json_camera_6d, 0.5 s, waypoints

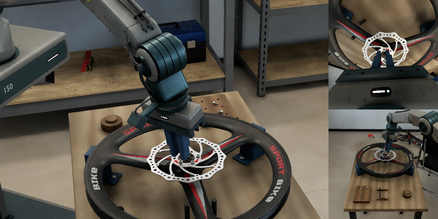R 31 83 1084, 16 77 61, -80 -26 54, 13. Camera 745, -5 -86 -50
{"arm": {"position": [0.031, 0.083, 1.084], "rotation": [-0.573, 0.579, -0.579, -0.804, -0.260, 0.536], "gripper": 0.013}}

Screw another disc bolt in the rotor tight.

{"arm": {"position": [0.032, 0.085, 1.090], "rotation": [0.042, 0.501, -0.864, -0.998, 0.054, -0.016], "gripper": 0.013}}
